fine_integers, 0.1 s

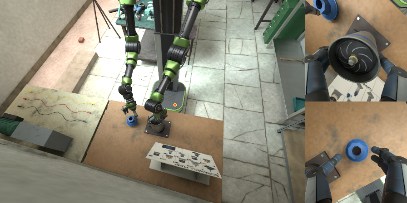R 659 -161 936, 36 -17 -92, -44 -90 0, 71, tips 0 -44 145, 12 44 146, -12 44 147. L 672 62 992, 13 -25 -96, -51 82 -28, 94, tips 0 57 145, 12 -54 146, -12 -55 146. Base. Camera 1019 225 1961, -44 -21 -87, -24 96 -10
65868,-16142,93629,29127,-6816,6057,7147,0,-4445,14511,1151,4397,14633,-1151,4428,14656,67221,6201,99225,-8320,29335,-4286,9441,0,5718,14529,1152,-5395,14636,-1152,-5472,14641,0,0,0

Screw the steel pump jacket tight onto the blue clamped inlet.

65877,-16117,93629,29119,-6813,6056,7145,0,-4498,14502,1152,4388,14630,-1151,4431,14651,67468,6322,99191,1005,31180,-4647,7979,0,2168,14361,1151,-2707,14541,-1151,-2829,14631,14,-1,-3
